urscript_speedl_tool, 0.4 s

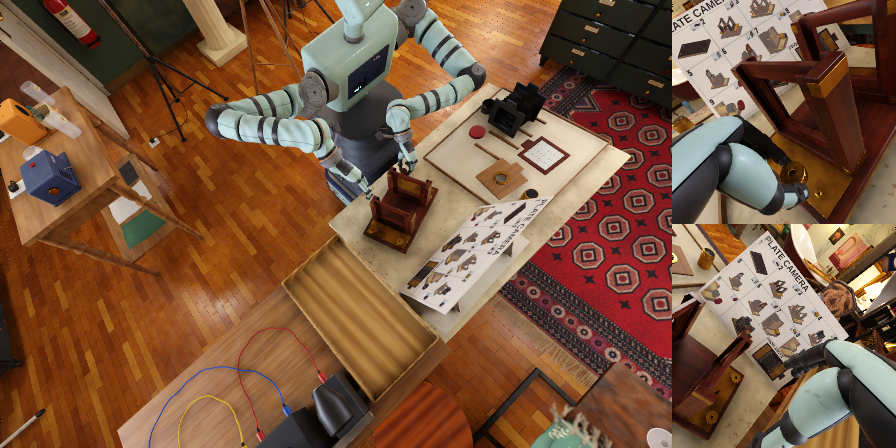R -93 746 455, 0 100 0, 77 0 -64, 81, tips 13 -10 103, 18 89 104, 3 90 105. L 60 952 626, -24 95 -18, -62 0 78, 10, tips 13 -24 104, 13 -55 105, 5 -38 53. Base. Camera 1037, -18 89 41, 98 20 0

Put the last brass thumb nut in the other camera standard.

speedl(in_tool([0.000, 0.000, 0.000, 0.00, 0.00, 0.00]), a=5) # right
rq_move(0) # right
set_thumb([0.000, 0.000, 0.000]) # right
set_index([0.000, 0.000, 0.000]) # right
set_middle([0.000, 0.000, 0.000]) # right
speedl(in_tool([0.007, 0.010, 0.049, 0.01, 0.00, -0.04]), a=5) # left
rq_move(255) # left
set_thumb([0.000, 0.000, 0.000]) # left
set_index([0.000, 0.000, 0.000]) # left
set_middle([0.000, 0.000, 0.000]) # left
set_base([0.000, 0.000, 0.000])
